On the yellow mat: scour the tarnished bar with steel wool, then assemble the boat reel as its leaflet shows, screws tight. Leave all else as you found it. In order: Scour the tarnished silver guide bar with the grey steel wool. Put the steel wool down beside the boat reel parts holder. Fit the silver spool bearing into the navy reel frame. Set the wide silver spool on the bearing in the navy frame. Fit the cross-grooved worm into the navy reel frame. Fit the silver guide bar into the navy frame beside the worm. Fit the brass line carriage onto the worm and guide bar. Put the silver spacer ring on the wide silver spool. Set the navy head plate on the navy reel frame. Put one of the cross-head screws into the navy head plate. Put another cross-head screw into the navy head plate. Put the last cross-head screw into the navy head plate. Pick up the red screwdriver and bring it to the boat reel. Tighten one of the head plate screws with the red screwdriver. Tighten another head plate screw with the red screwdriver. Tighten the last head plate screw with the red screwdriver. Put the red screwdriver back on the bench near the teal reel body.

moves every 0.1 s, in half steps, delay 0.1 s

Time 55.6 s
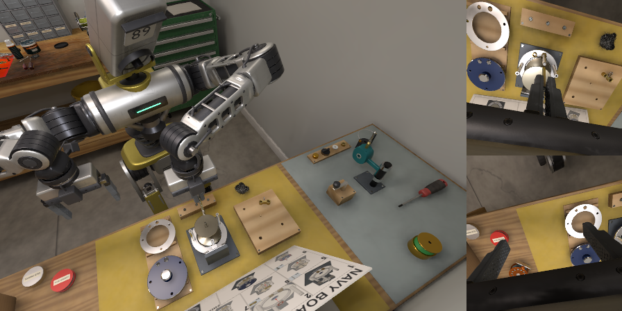C548 R403630319500600500590500543110e332584309 L470633324500600501590499543005e516568380

L483572492
L496564500
L500544500
L500522500
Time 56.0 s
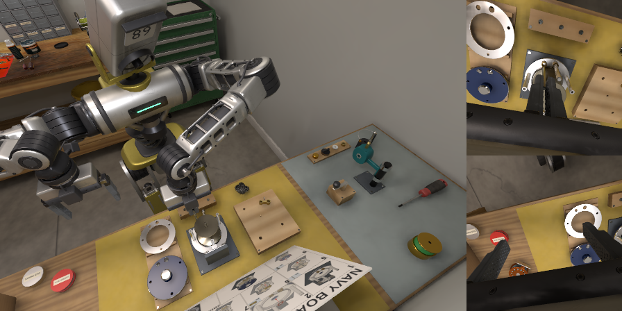C548 R403630319500600500590500543110e332584309 L466646323500600500590500543005e513574375

hold
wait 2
L500502500
L500506502
L500510502500500498500
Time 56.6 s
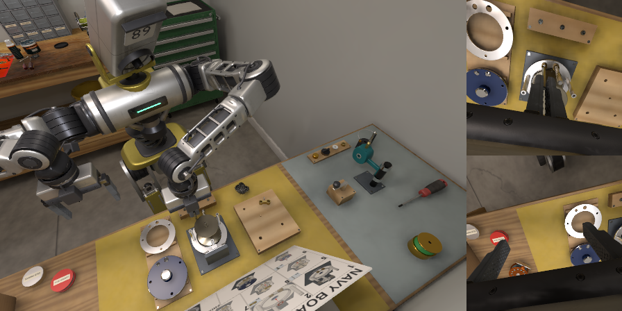C548 R403630319500600500590500543110e332584309 L466648323500600500590500543005e513576374

L502512500
L500516500
L500518500
L500514500
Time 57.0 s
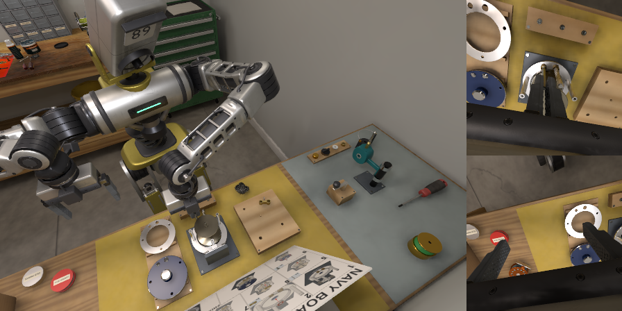C548 R403630319500600500590500543110e332584309 L466651323501600500590499543005e513577374

L500510500
hold
hold
hold
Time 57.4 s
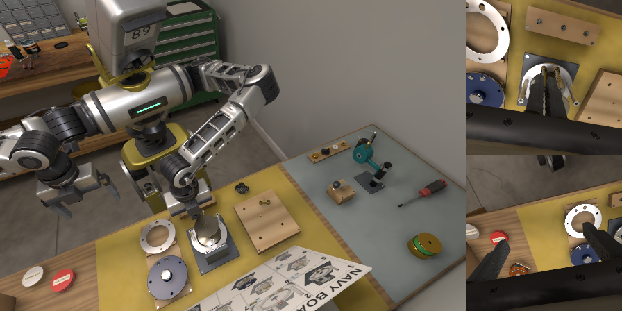C548 R403630319500600500590500543110e332584309 L466653323501600500590499543005e513578373

L500500500500500500510
hold
hold
hold
L502494500
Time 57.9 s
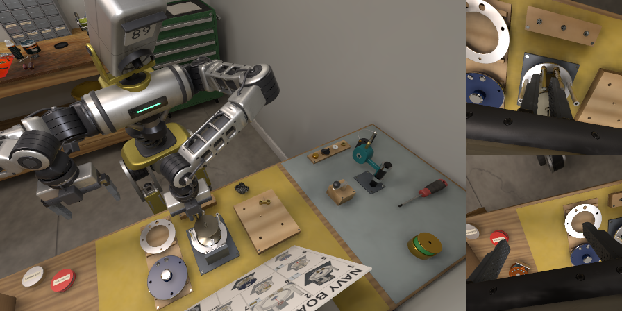C548 R403630319500600500590500543110e332584309 L466653323501600500590499543015e513578373

L502482500
L514468505500504500504e508478517
L535456514500508500500
L560460522500512500506
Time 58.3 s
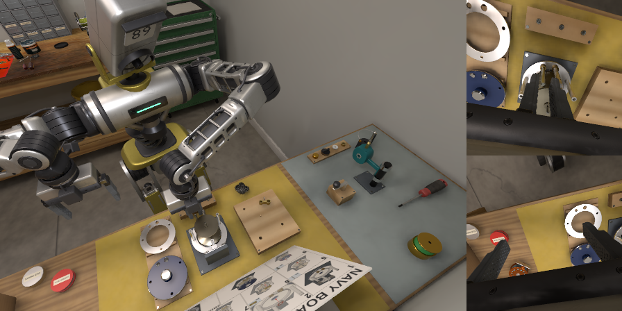C548 R403630319500600500590500543110e332584309 L467649323501600500591500542019e514576375

L585474531500516500500
L599488536500520500507
L605496539500520500500e557506572
L605502539502520500506e551508573
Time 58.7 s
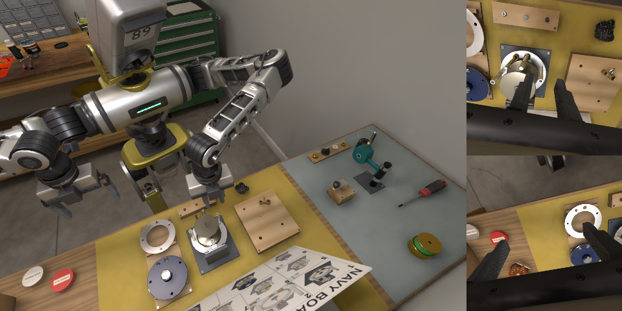C548 R403630319500600500590500543110e332584309 L483643329501600499595500532032e525574387

L605504539502518500500e545512573
L603514536502518500506e539520568
L595528534500520500500e532526560
L578552528500520500506
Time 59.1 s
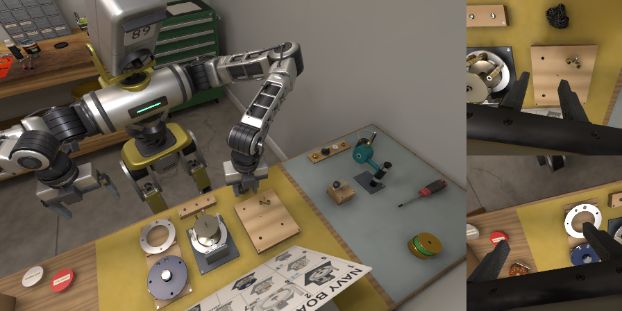C548 R403630319500600500590500543110e332584309 L506644337500600500598500518044e535577402

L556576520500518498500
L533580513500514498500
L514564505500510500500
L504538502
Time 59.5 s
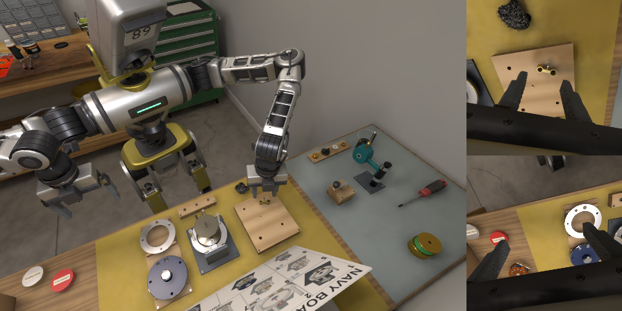C548 R403630319500600500590500543110e332584309 L518658342500600500600500505050e539585409

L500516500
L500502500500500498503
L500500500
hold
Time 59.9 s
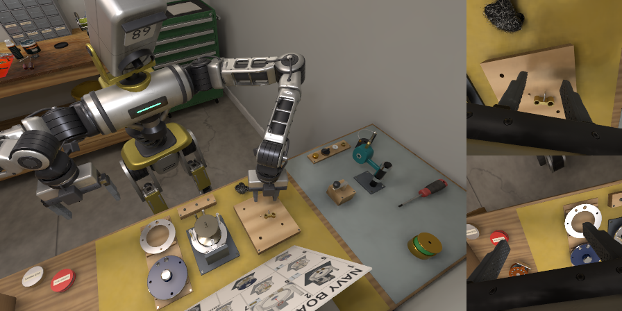C548 R403630319500600500590500543110e332584309 L519663342500600500600500503051e539588408

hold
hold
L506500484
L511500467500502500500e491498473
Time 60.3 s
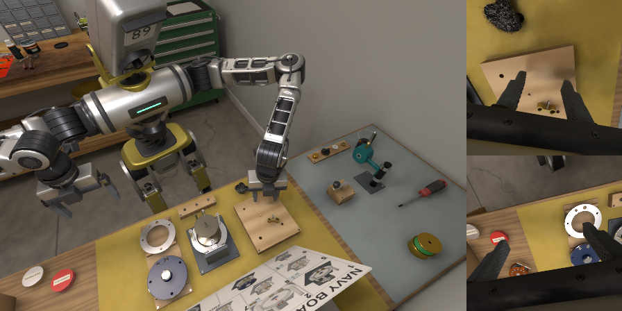C548 R403630319500600500590500543110e332584309 L519663342500600500600500503053e539588408

L518500445500504500500e484500456
L523498434500504500500e479504446
L520500442500504500500
L514500457
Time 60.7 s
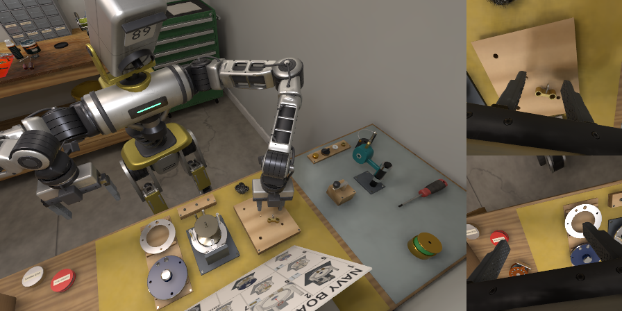C548 R403630319500600500590500543110e332584309 L522663332500600500600500501053e536588400

L508500479
L503500492
hold
hold
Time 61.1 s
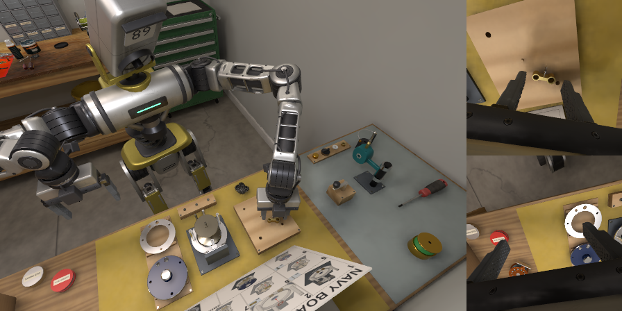C548 R403630319500600500590500543110e332584309 L524663326500600500600500500053e534589395

L500504500
L502510498500502500500
L500520498
L500524498
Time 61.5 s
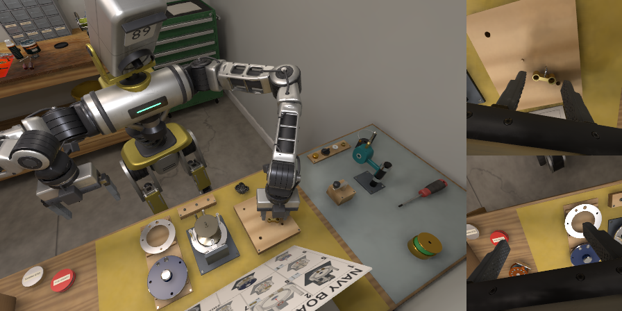C548 R403630319500600500590500543110e332584309 L524664326500600500600500499053e534590395

L500522498
L500516500
L500510500
hold
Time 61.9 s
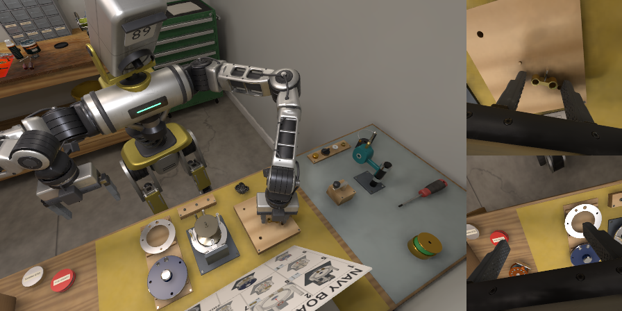C548 R403630319500600500590500543110e332584309 L524668326500600500600500499053e534592394

hold
L500500500500500500460
L500500500500500500460
L500500500500500500460
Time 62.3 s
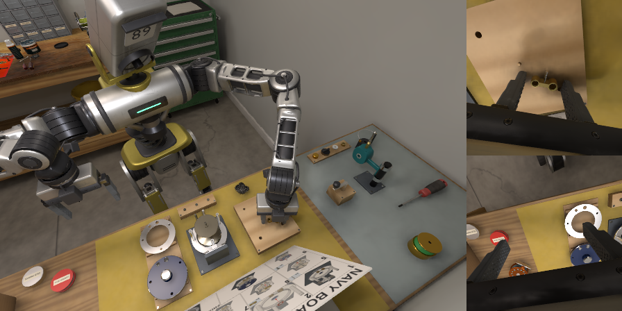C548 R403630319500600500590500543110e332584309 L524669326500600500600500499042e534593394

L500500500500500500490
L500500500500500500490
L500500500500500500490
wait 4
L500484500500498500500
L498466500500496500500
L494436499500488500500
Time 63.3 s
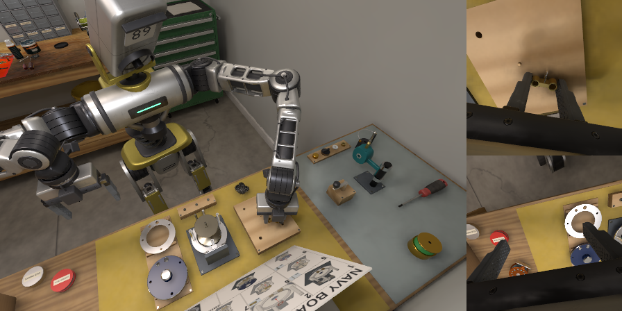C548 R403630319500600500590500543110e332584309 L524668326500600500600500499037e534592394

L486414501500482500500e495452506
L470404499500478500500
L450412499500478500500
L426434497500476500500
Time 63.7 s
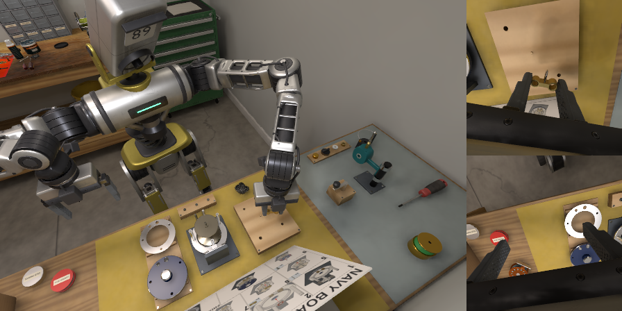C548 R403630319500600500590500543110e332584309 L521652326501600500599499511037e533583396

L408458497500476500500
L396482496502476500500e471474467
L392494495502476502500e466474462
L390500497500476502500
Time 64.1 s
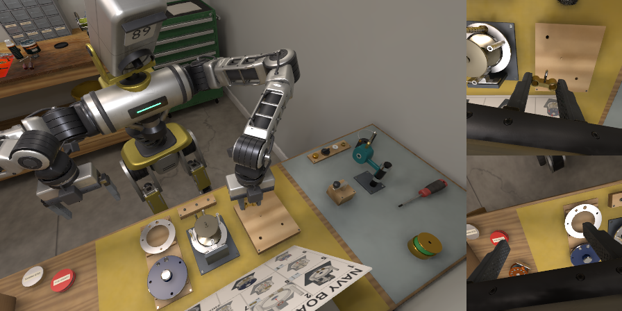C548 R403630319500600500590500543110e332584309 L503642325501600500596499528037e529577391

L390502497500476500500
L394508495500476500500
L402516496500478500500
L428522497500484502500
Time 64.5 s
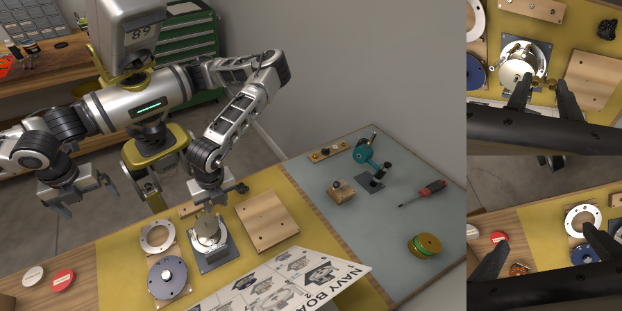C548 R403630319500600500590500543110e332584309 L480642324501600501589499545037e520573382

L458524498500490502500e476500478
L484516500e489498491
L494504499498498500500e496498498
L500500500
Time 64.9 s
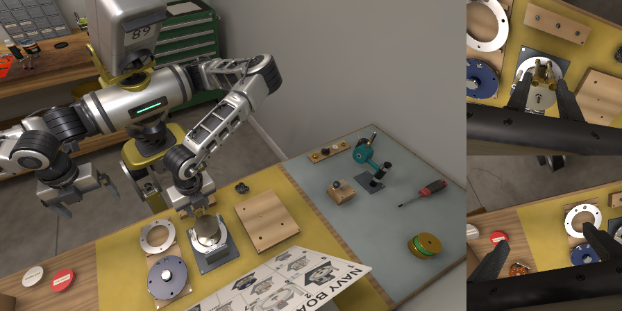C548 R403630319500600500590500543110e332584309 L469647324500600501585499552037e514573376

hold
hold
L500500500
L500502500
L500504500
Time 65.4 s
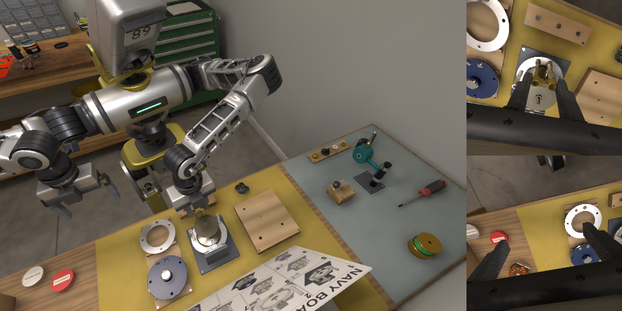C548 R403630319500600500590500543110e332584309 L469647324500600500585500552037e515573377

L500510500
L500518500
L498526500
L500530500
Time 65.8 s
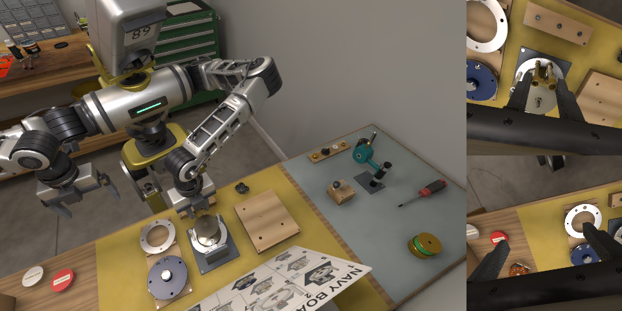C548 R403630319500600500590500543110e332584309 L469649324500600500585500552037e515575376

L500536500
L500538500
L500540500
L500540500
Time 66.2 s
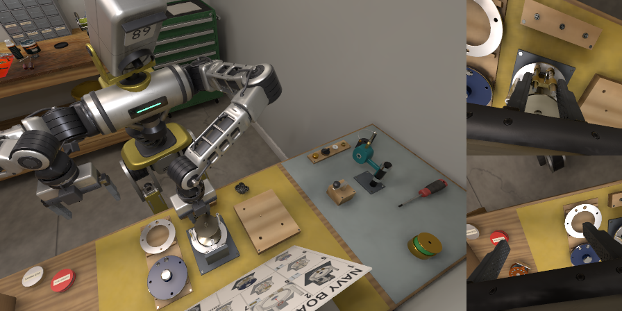C548 R403630319500600500590500543110e332584309 L469657324500600500585500552037e515578374

L500534500
L500524500
L500514500
hold
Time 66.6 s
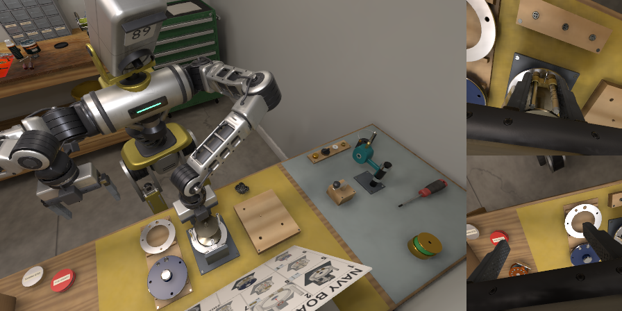C548 R403630319500600500590500543110e332584309 L469664324500600500585500552037e515582373

hold
L500500500
hold
L500500500500500500510
L500500500500500500509
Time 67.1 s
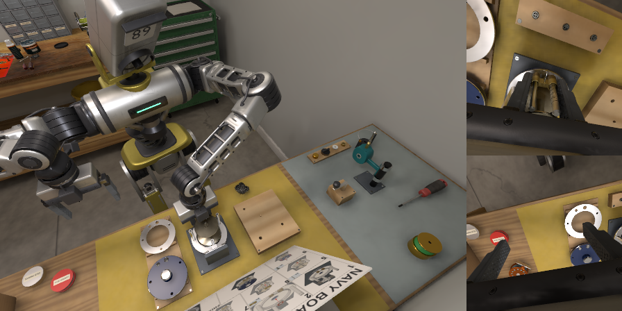C548 R403630319500600500590500543110e332584309 L469664324500600500585500552037e515583373

hold
hold
R506508499500500500491 L500494500e496490500
R515524493 L500482500
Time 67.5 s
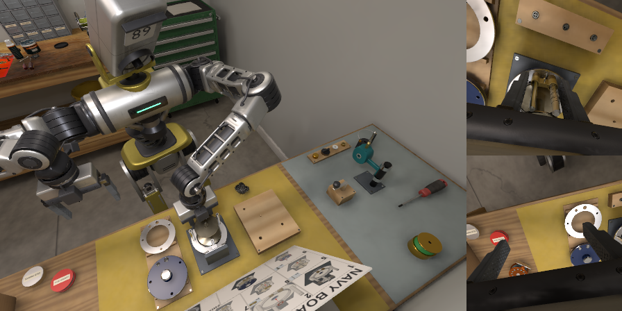C548 R403630319500600500590500543110e332584309 L469664324500600500585500552046e515583373

R529546487500500500479 L500460500
R546568483e545490470 L502436500
R554582479500500500479e560490464 L509422507
R559588478e568500461 L520420522500502500500
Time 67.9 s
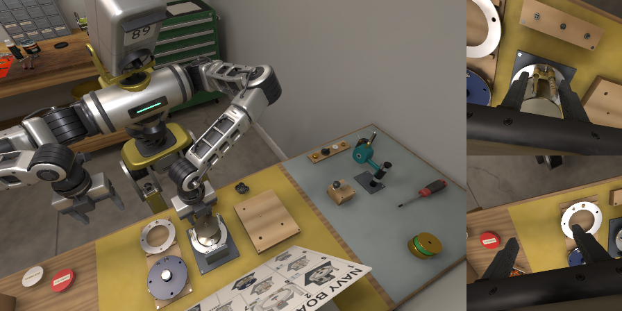C548 R409639317500600500590500543081e338583304 L469656324500600500585500552046e515578375

R556592480500500498481e570512463 L538432540
R550592481e567516469 L556450560502504500500
R538580486498500498495 L569466575502506500500
R523560490 L574474580
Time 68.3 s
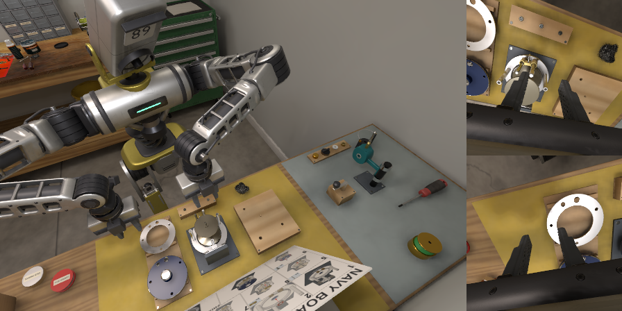C548 R420659312500600501590500543041e353584297 L476642332500600500586500551046e522570386

R511536495 L576478580500504500500e552496602
R504516498 L574480580500504500500e546500607
R502504500500500500500 L574480582502504500500e539508608
L576480582502504500500e533516612
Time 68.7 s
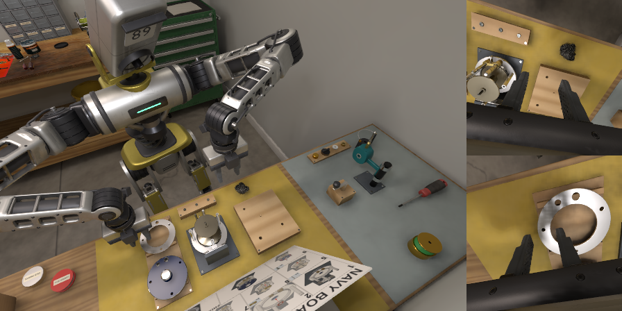C548 R423668311500600500590500543036e358587294 L492636349500600499588500548046e533570407

L576480580502506500500e525522613
L576480580
L565482571502504498500
L549488553
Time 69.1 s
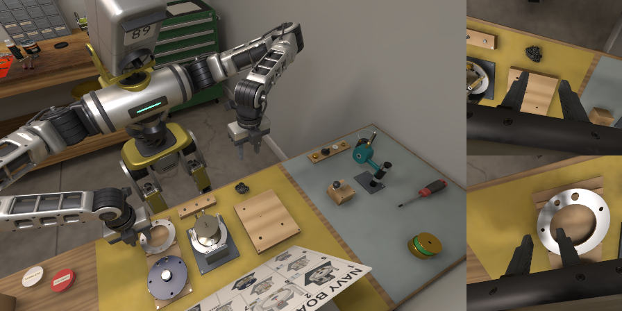C548 R424668311500600500590500543036e358587294 L508632366499600499589501545046e539574432

L529492529
L513498511
L504500502
hold
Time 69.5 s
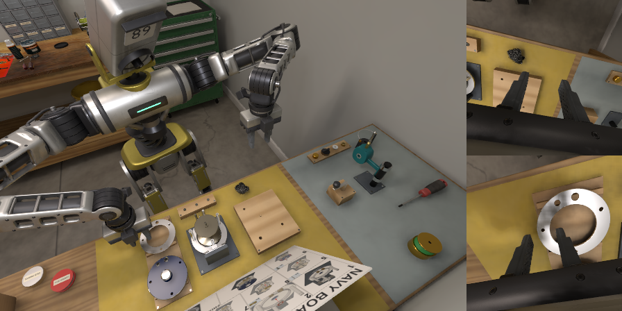C548 R424668311500600500590500543036e358587294 L515630374500600500590500544046e539578441

hold
R500502500
R500506500
R498512500
R500516500
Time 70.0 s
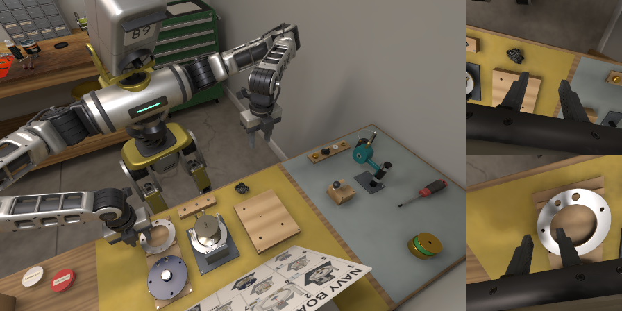C548 R424668311500600500590500543036e358587294 L515630374500600500590500544046e539578441

R500514500
R500510500
hold
hold
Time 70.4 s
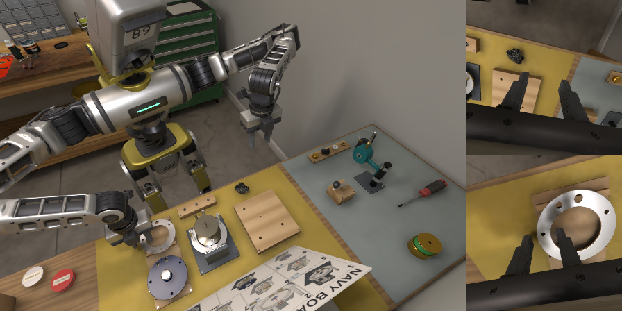C548 R423671311500600500590500543036e359589294 L515630374500600500590500544046e539578441

R500500498500500500465
hold
R500500500
hold
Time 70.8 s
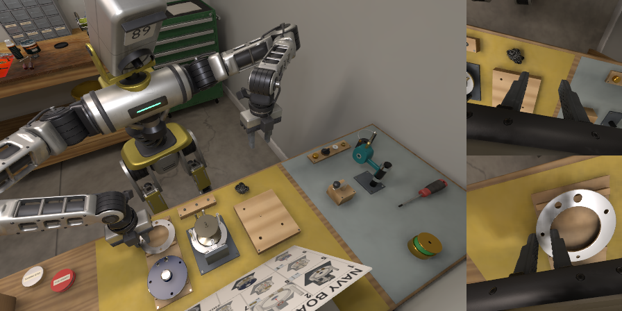C548 R423671311500600500590500543020e359589294 L515630374500600500590500544046e539578441

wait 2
R500486500
R500470500
R504440500
R510416501
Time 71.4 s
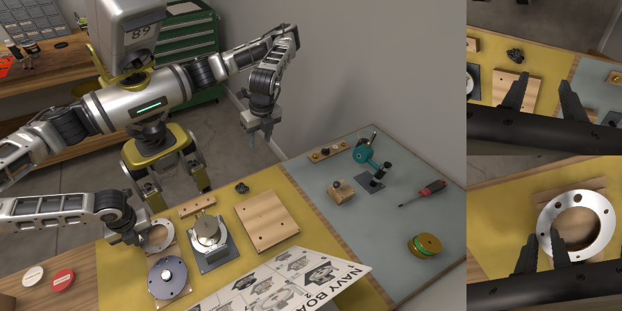C548 R423668311500600500590500543020e358588294 L515630374500600500590500544046e539578441

R524404500e507454509
R540408498e528450505
R564424498
R585446498
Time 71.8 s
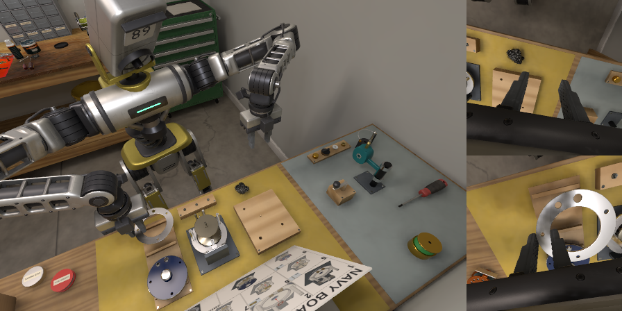C548 R428649311500600500590500543020e359579296 L515630374500600500590500544046e539578441

R599472498
R607492497
R605508496e604498504
R597518498e592506507
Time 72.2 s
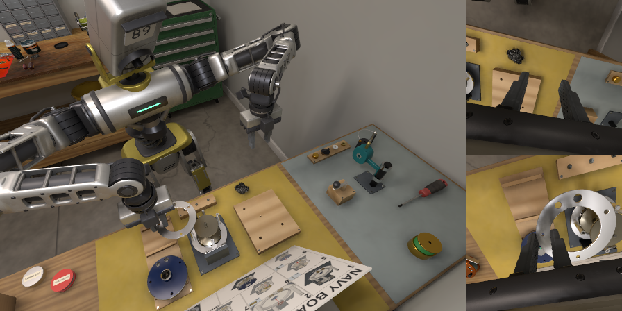C548 R448642310499600500590501543020e379574295 L515630374500600500590500544046e539578441

R570524499e568512507
R542526498e540512504
R516518498
hold
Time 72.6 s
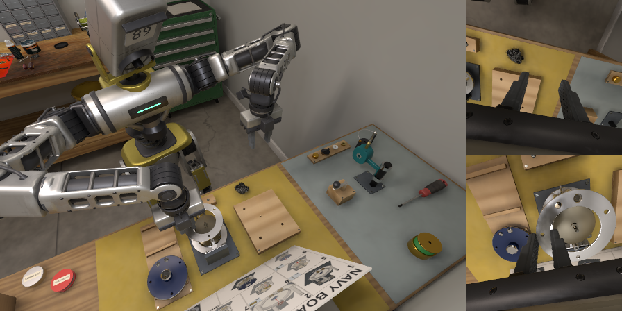C548 R464646310500600500590500543020e395576296 L515630374500600500590500544046e539579441

hold
hold
R500502498
R502506500500500498500
R502510500
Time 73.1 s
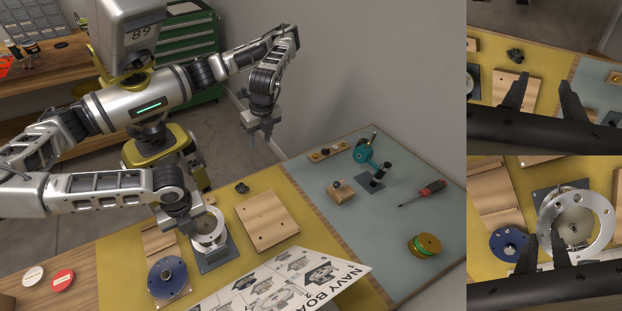C548 R464647310500600500590500543020e395576296 L515630374500600500590500544046e539579441

R500512500
R500514500
R500514500
R500510500
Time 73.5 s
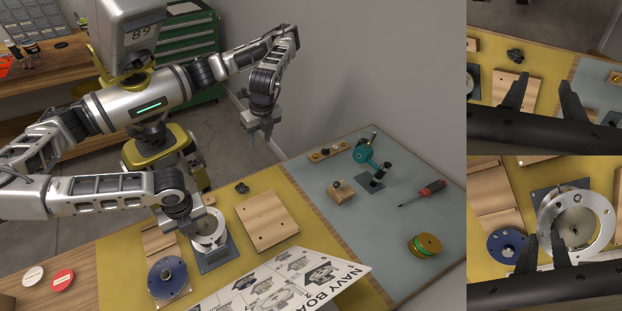C548 R464650310501600500590499543020e395578296 L515630374500600500590500544046e539579441

R500506500498502498500
hold
R500500500500500500500
hold
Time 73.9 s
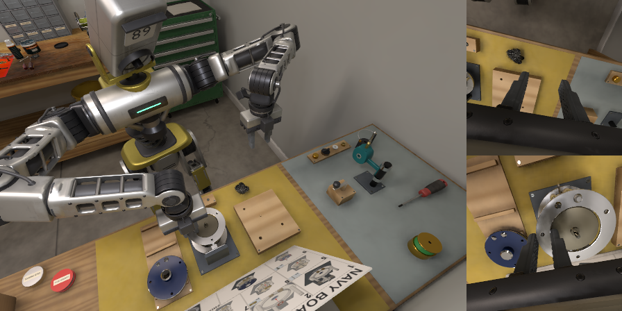C548 R464651310502600499590499543020e395578296 L515630374500600500590500544046e539579441

hold
R500500500500500500510
hold
hold
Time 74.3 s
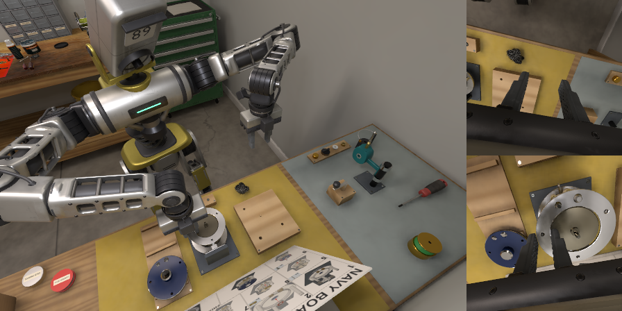C548 R464651310501600500590499543030e395578296 L515630374500600500590500544046e539579441

hold
hold
R500490498
R496480496500500500503
R488468481
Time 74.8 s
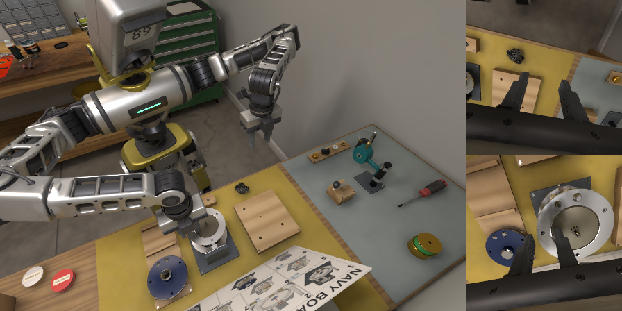C548 R464650310501600500590499543030e395578296 L515630374500600500590500544046e539579441

R473464465500500500504
R459472444
R449490431500500502504
R447516426
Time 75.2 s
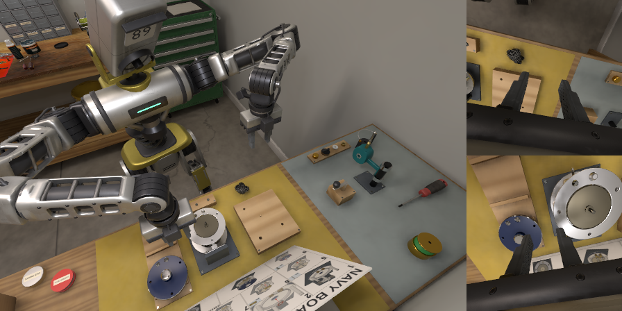C548 R458644301501600500590499543040e388576295 L515630374500600500590500544046e539579441

R452536433500500502504e457520492
R465558450e475526491
R475572465e485528492
R486566482
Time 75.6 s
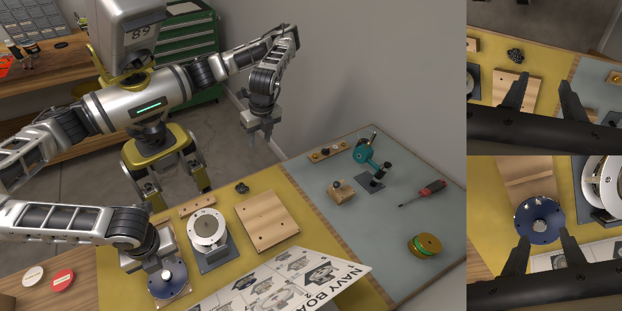C548 R449653289500600500590500543044e379581293 L515630374500600500590500544046e539578441

R495546493500498500500
R500524498
R500508500500500500500
hold
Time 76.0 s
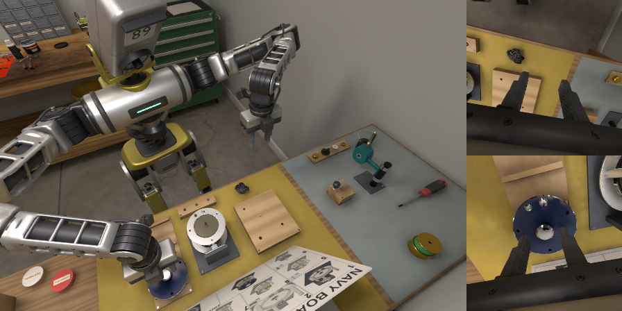C548 R448661287500600500590500544044e379585292 L515630374500600500590500544046e539578441

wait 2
R500504500
R500508500
R500514500
R500518500
